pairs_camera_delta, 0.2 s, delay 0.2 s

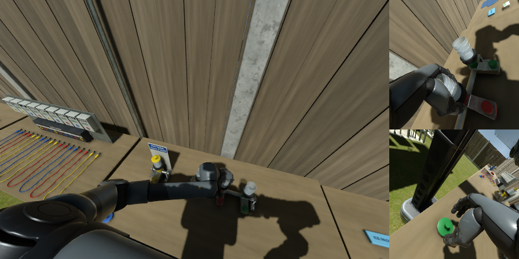R 343 602 469, 0 72 69, -100 -6 6, 55, tips 17 11 124, 27 82 125, 6 82 125, -16 83 121. L 156 298 704, 0 74 67, -87 33 -37, 53, tips 17 -15 124, 27 -84 125, 6 -86 124, -16 -82 121. Base. Camera 812, 0 -73 -68

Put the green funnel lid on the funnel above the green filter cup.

R: position x=+0 y=+0 z=+0 grip=-1 thumb thumb_x=+0 thumb_y=+0 thumb_z=+0 index index_x=-1 index_y=+0 index_z=+0 middle middle_x=+0 middle_y=+0 middle_z=+0 ring ring_x=+0 ring_y=+0 ring_z=+0 | L: position x=+0 y=-1 z=+0 rotation rx=-0.1 ry=+25.3 rz=+23.0 grip=-16 thumb thumb_x=+1 thumb_y=-20 thumb_z=-4 index index_x=-1 index_y=+17 index_z=-2 middle middle_x=+0 middle_y=+12 middle_z=-1 ring ring_x=+1 ring_y=+6 ring_z=+0
